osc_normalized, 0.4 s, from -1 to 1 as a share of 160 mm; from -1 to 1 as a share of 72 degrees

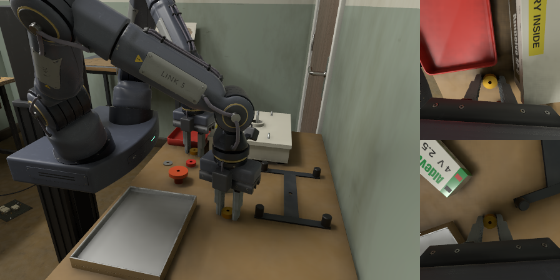R 504 -311 864, 0 0 -100, 96 -27 0, 25. L 361 -63 863, 0 0 -100, 96 -27 0, 33. Base. Camera 572 -795 1254, -20 88 -43, 97 22 1

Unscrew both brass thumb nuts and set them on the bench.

[0.000, 0.000, 0.000, 0.000, 0.000, 0.000, 0.31, 0.000, 0.000, 0.000, 0.000, 0.000, 0.000, 0.31, 0.000, 0.000, 0.000]
